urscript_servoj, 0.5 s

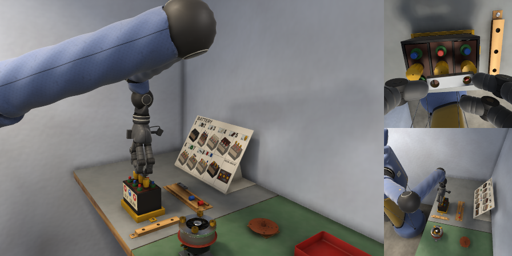R joints 122 50 -120 127 -74 17 -83, 590 -276 166, -7 2 -100, -41 -91 1, 46, tips 0 -36 160, 15 40 163, -15 25 157. Torso joints 682. Base. Camera -54 -1042 558, 76 61 -23, 63 -78 1
servoj([2.1316, 0.8743, -2.0959, 2.2143, -1.2999, 0.3030, -1.4454])
rq_move(178)
set_thumb([0.000, -0.036, 0.160])
set_index([0.015, 0.040, 0.163])
set_middle([-0.015, 0.025, 0.157])
set_torso([0.682])
set_base([0.000, 0.000, 0.0000])

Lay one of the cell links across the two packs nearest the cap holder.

servoj([2.1068, 0.8939, -2.1034, 2.2618, -1.2931, 0.2632, -1.4178])
rq_move(203)
set_thumb([0.000, -0.027, 0.156])
set_index([0.015, 0.026, 0.159])
set_base([0.000, 0.000, -0.0002])
